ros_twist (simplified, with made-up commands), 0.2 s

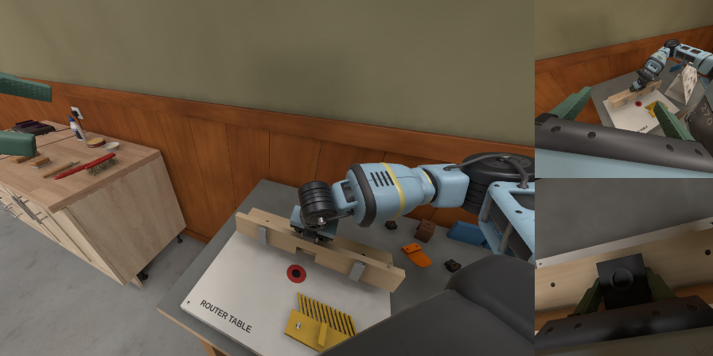R 419 -283 120, 28 -24 -93, -70 -71 -2, 70. L 402 141 525, 24 -88 -40, -96 -17 -20, 110. Base. Camera 107 -30 592, 77 -28 -57, -34 -94 0

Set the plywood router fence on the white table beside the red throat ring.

right_twist: {linear: {x: -0.013, y: 0.008, z: -0.039}, angular: {x: 0.00, y: 0.00, z: 0.00}}
right_gripper: {position: 0.058}
left_twist: {linear: {x: 0.000, y: 0.000, z: 0.000}, angular: {x: 0.00, y: 0.00, z: 0.00}}
left_gripper: {position: 0.110}
cmd_vel: {linear: {x: 0.000, y: 0.000}, angular: {z: 0.00}}
